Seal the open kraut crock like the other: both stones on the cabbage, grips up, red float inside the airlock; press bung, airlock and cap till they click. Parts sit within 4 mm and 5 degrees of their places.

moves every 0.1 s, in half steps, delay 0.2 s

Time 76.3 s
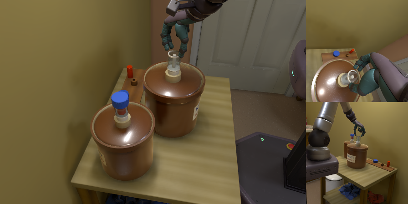C543 R514592406500600500443500582042t515516624i524573625m506574625r490543556l478542551e606505419

Rm501501500r500499504l500499503
Rt500512500i500489500m501489500r500499508l501498506
R503496501t500505500i500497500m501498500r500499505
R503496501497500499500i500496500m500497500
R504498498t500504500i500495500m500495500
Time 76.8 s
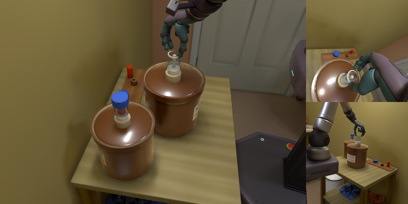C543 R514592406500600500443500582030t515524624i524569626m507569625r490540565l479539558e606505419

Rt500504500i500495500m500495500r500500501
R504500498497500499500i500495500m500495500
Rt500504499i500497499m500498499
R504498500497500499500t501511497i499493498m499494498r500500498l500500498
R504504498t500502499i500498499m500498499r500500499l501500500
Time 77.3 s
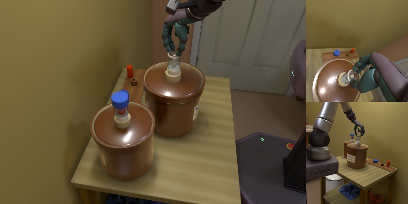C543 R515592405501600498443502582022t515528624i524565625m507565625r490540566l479539559e606505420

R504514498t500504499i499497499m500498499r500500498l500500499
R504524498499498498500r500501498l500500498
R505532498
R507536497t500502500m500500501r500500497l500500498
R509540496t500502500i500496500m500499501r500500497l501501498
